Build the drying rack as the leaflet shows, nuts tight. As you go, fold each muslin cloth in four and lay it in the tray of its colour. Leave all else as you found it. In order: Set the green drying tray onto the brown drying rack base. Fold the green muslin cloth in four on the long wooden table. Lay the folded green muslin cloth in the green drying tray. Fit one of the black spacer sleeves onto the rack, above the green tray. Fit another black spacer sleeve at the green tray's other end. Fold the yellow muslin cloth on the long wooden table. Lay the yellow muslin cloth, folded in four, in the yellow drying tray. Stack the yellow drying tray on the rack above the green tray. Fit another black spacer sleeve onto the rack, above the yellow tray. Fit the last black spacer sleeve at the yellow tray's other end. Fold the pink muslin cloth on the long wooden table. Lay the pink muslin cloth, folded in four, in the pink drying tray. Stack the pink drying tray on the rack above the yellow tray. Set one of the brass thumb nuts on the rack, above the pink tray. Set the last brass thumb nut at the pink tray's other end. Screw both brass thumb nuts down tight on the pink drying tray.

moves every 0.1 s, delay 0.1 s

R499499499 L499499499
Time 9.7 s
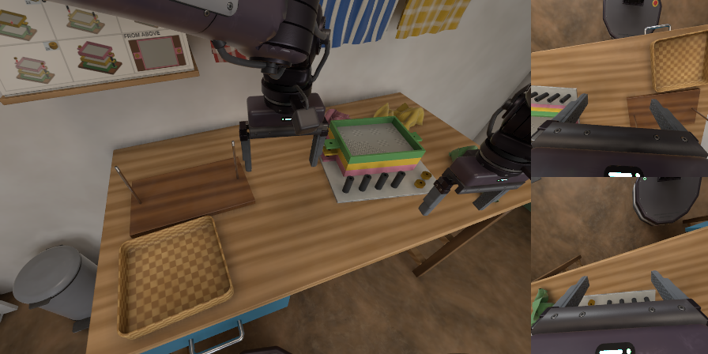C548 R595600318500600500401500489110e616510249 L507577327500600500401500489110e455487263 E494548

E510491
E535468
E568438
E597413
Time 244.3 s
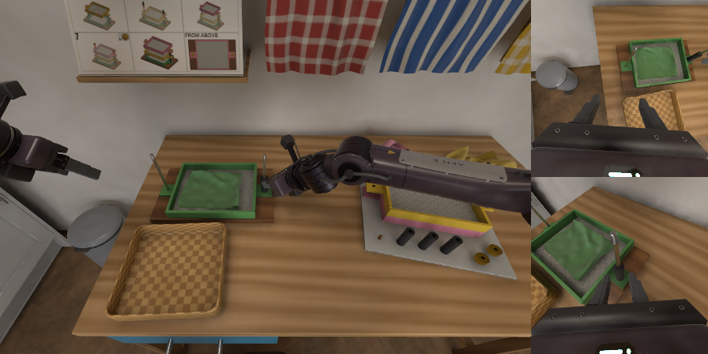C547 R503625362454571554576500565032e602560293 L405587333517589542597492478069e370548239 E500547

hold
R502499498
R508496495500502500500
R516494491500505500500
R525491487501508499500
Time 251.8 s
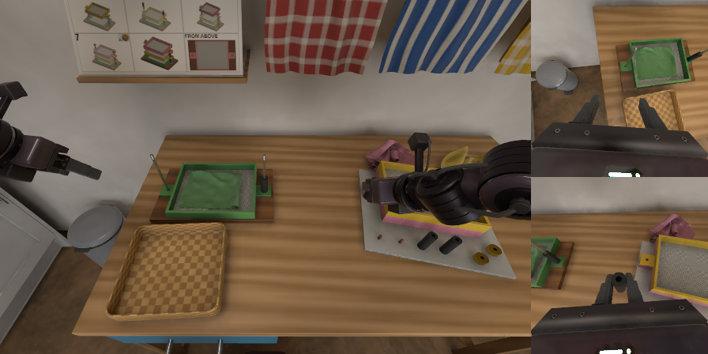C547 R561604341491571570599500513021e630552251 L405588333517589542597492478069e369549239 E500547

R465481513501488500500
R464485511500487500500
R463491510500486500500
R463493509500486500500
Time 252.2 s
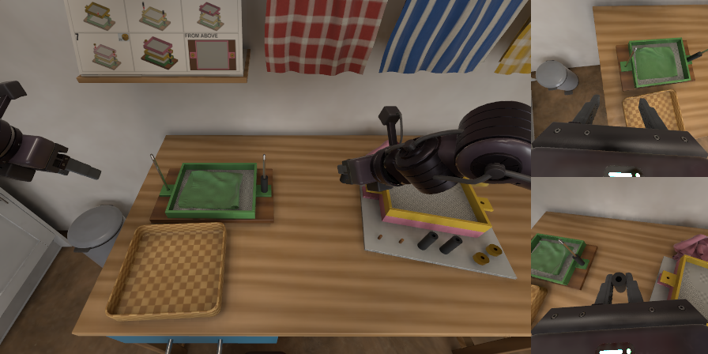C547 R547596347480571568596500529021e625548264 L405587333517589542597492478069e369548239 E500547

R463493508500486500500
R463493508501486501500
R463494508501486501500e485496522
R464494507500486500500e483495523
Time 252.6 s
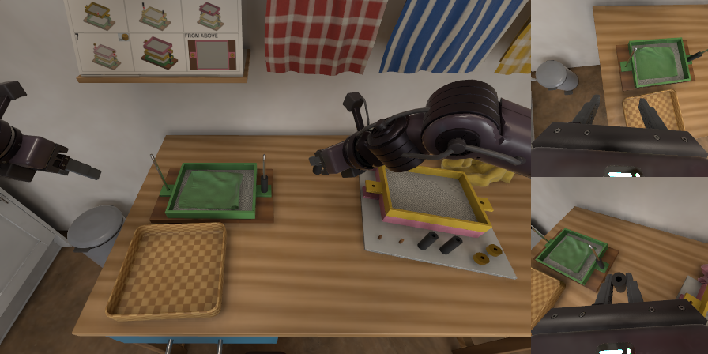C547 R528593351464571561586500551021e619547275 L405587333517589542597492478069e370548239 E500547

R464493507500486500500e481495523
R463493508500486501500
R464493508500486500500
R467494507500487500500
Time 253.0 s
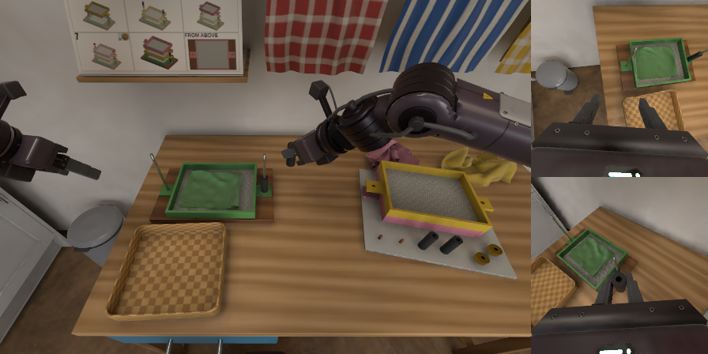C547 R512590355452571552573500568021e611544285 L405587333517589542597492478069e370548239 E500547

R471494505501488501500
R477495504501490501500
R484496502500493500500
R492498501
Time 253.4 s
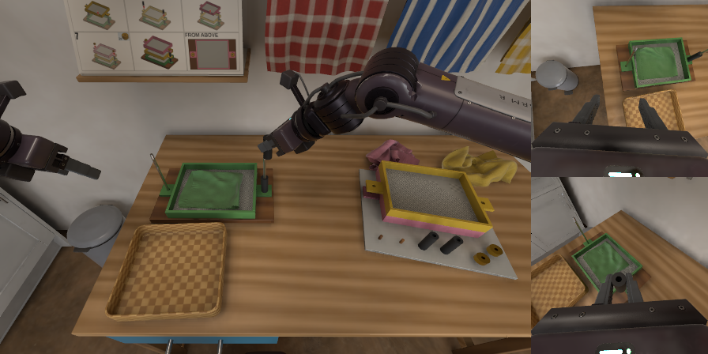C547 R499588358443571542560500580021e603544292 L405587333517589542597492478069e370548239 E500547

hold
hold
R502499498
B500501500
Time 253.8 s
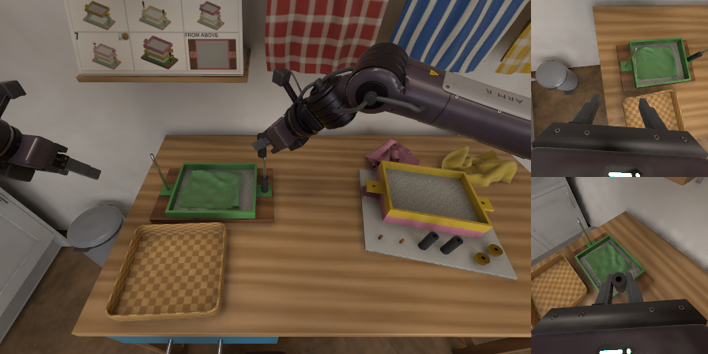C547 R496588359442571540557500582021e601543293 L405587333517589542597492478069e370548239 E500547

B499507500
B498518500
B496531500
B495542500
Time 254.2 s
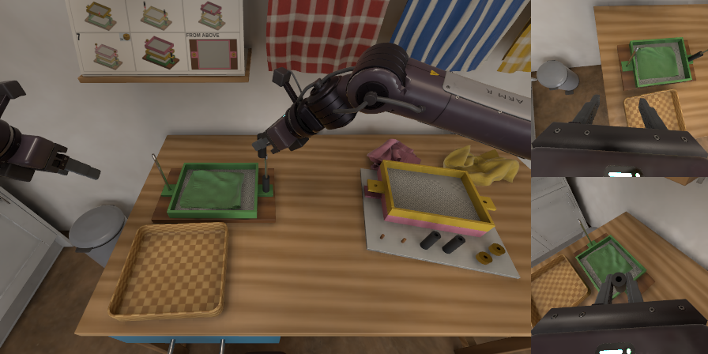C547 R496588359442571540557500582021e599543293 L404587333516589542597493478069e368548239 E500547

B494549500
B494552500
B494551499
B494547499
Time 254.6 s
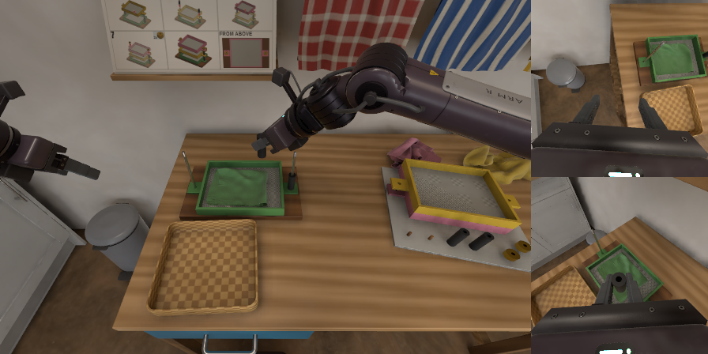C547 R496588359442571541557500582021e602543294 L405587333517589542597492478069e370548239 E500547

B495539500
B497528500
B498516500
hold
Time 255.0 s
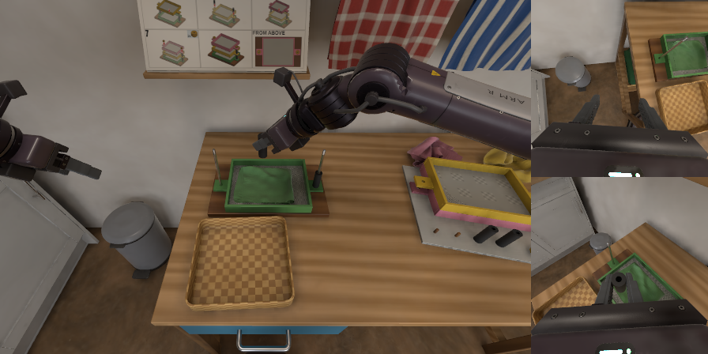C547 R497588359443571541558500582021e603543293 L406587333517589542597492478069e371548240 E500547

hold
hold
hold
hold
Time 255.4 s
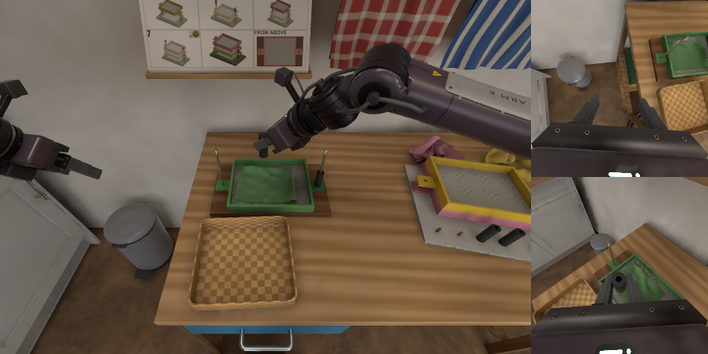C547 R497588359442571541558500582021e601543293 L405587333517589542597492477069e369548239 E500547

hold
hold
hold
hold
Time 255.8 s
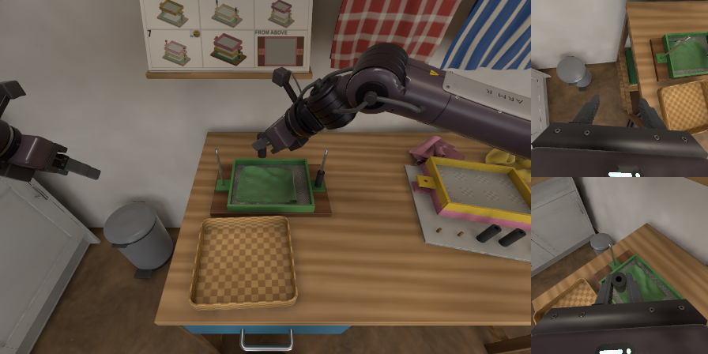C547 R496588359442571541557500582021e602543293 L405587333517589542597492478069e370548239 E500547

hold
R495500501
R488501503
R482502505
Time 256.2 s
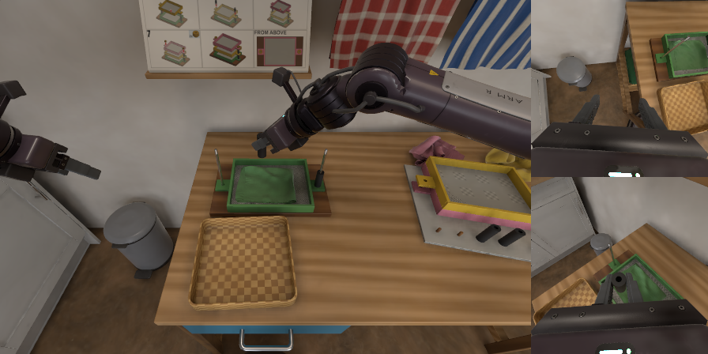C547 R496588359442571541557500582021e600543294 L405587333517589542597492478069e370548239 E500547

R479503506
R475504508
R473504508
R474504508
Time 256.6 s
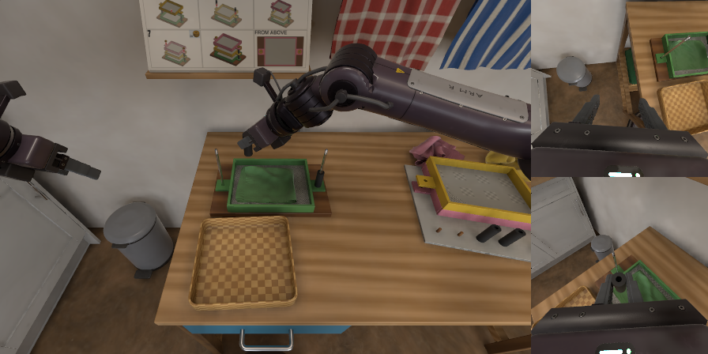C547 R486590362442571540557500582021e592543299 L405587333517589542597492478069e370548239 E500547

R477503507
R482502505
R487501503
R494500501
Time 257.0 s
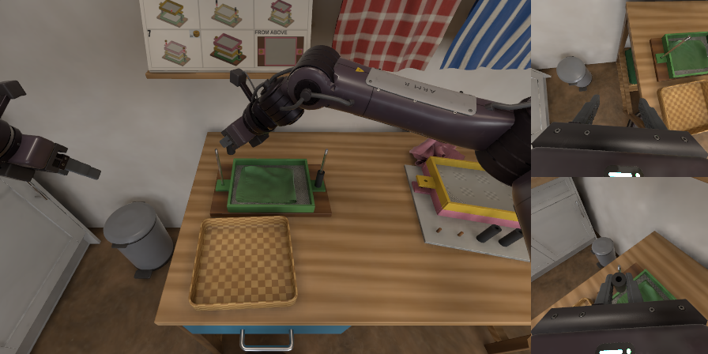C547 R475591366442571540557500582021e582544304 L405587333517589542597492478069e370548239 E500547

hold
R501498499500499501500
hold
hold
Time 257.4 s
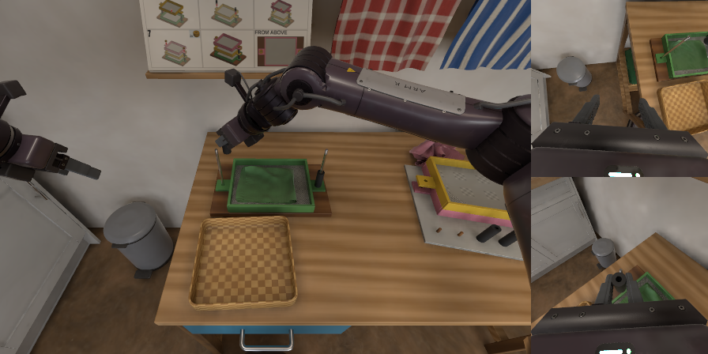C547 R473592366442571540557500582021e581544304 L405587333517589542597492478069e370548239 E500547

hold
hold
R502499498
hold
hold
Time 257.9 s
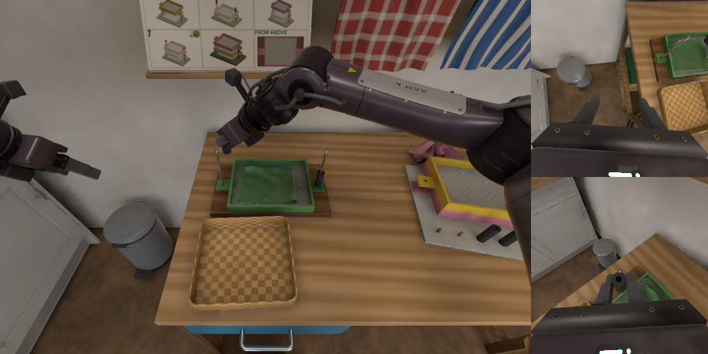C547 R473592366441571540557500582021e581544304 L405587333517589542597492478069e370548239 E500547

hold
R500500500
R497500502
R495500504
R493501505
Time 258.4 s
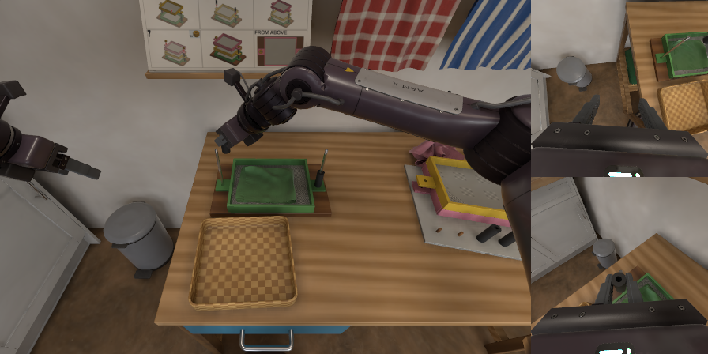C547 R472592367441571540557501582021e580544304 L405587333517589542597492478069e370548239 E500547

R492501506
R491501507
R491501507
R491501506
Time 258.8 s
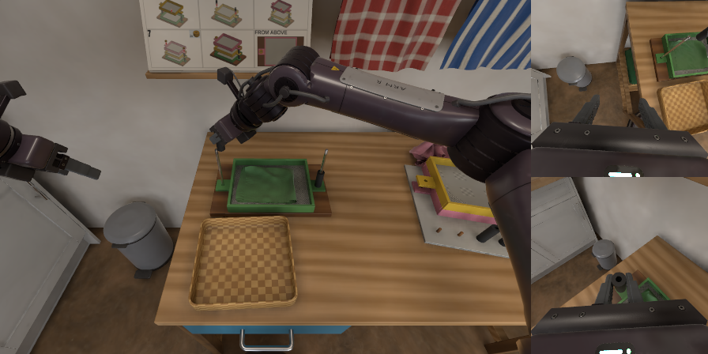C547 R468593370442571540557500582021e575544306 L405587333517589542597492478069e370548239 E500547

R493501505
R495502503
R498503502
R499504500
